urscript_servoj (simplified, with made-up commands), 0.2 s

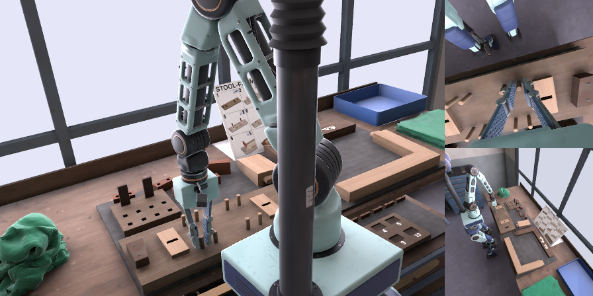R joints -27 20 -9 143 11 17 13, 308 93 72, 0 0 -100, 9 100 0, 21. Torso joints 376. Base. Camera -449 490 731, 76 -49 -43, -56 -82 -7
servoj([-0.4709, 0.3574, -0.1607, 2.4913, 0.1983, 0.2975, 0.2248])
rq_move(217)
set_torso([0.376])
set_base([0.000, 0.000, 0.0000])

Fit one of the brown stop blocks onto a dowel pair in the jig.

servoj([-0.5395, 0.2918, -0.2349, 2.4860, 0.1909, 0.3722, 0.2305])
rq_move(143)
